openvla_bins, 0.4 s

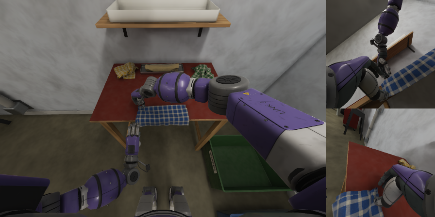R -143 -24 666, 0 58 81, -78 -50 36, 34, tips 15 22 124, 21 72 125, 4 71 125, -13 72 121. L -140 120 616, 0 -54 84, 0 84 54, 49, tips 15 -15 124, 21 -79 125, 4 -79 125, -13 -80 121. Base. Head 0 54. Camera 569, 0 -58 -81

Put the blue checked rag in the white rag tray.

128 137 140 128 128 128 92 128 128 128 128 128 128 128 128 128 128 128 128 128 128 128 128 128 128 132 128 128 128 128 128 128 128 128 128 128 128 128 128 128 128 128 128
